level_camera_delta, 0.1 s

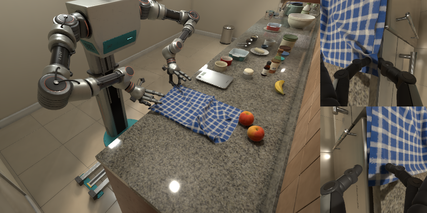R -49 648 776, 71 71 1, 63 -62 -47, 44, tips 0 -31 145, 23 103 129, 0 30 146, -23 103 129. L 107 651 962, 21 71 -67, -62 63 47, 8, tips 0 13 145, 23 -100 131, 0 -13 147, -23 -103 129. Base. Camera 1569, 0 65 76, 100 0 0

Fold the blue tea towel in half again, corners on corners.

R500501500500500500501t500499500i500500500m500500500r500500500 L501498499500500500492t500495500i500497497m500505500
